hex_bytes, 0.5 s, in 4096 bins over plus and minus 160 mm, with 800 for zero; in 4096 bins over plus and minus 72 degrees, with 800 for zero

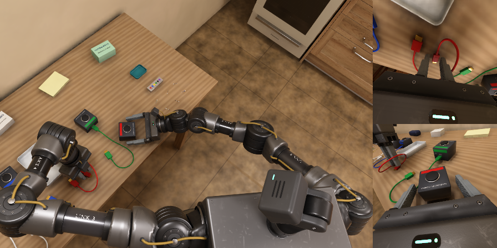R -59 1145 519, -93 34 -11, -11 0 99, 98. L -208 1146 337, 21 97 -9, 41 0 91, 26. Camera 1172, 13 89 44, 99 -15 0

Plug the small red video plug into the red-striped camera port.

80A8037FD800800800790800800800800800800C46
